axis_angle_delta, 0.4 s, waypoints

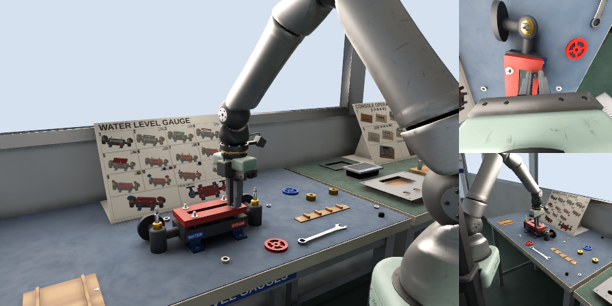R 406 -305 942, 0 0 -100, -78 63 0, 12. Camera 321 472 1262, 12 -96 -24, -99 -12 0

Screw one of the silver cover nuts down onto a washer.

position: 0.0 0.0 0.0; rotation: 0.00 0.01 -1.00 53.7; gripper: 0.0
